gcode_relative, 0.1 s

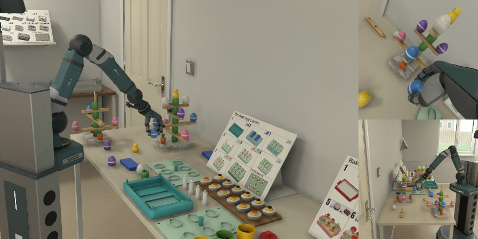R 531 -193 122, 1 -1 -100, 92 -40 1, 32, tips 15 23 124, 21 71 126, 4 70 125. Base. Camera -1076 -1317 745, 82 50 -27, 52 -85 3

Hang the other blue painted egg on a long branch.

G91 G1 X-4.3 Y23.4 Z5.0 A0.0 B-0.1 C2.6 S17.5
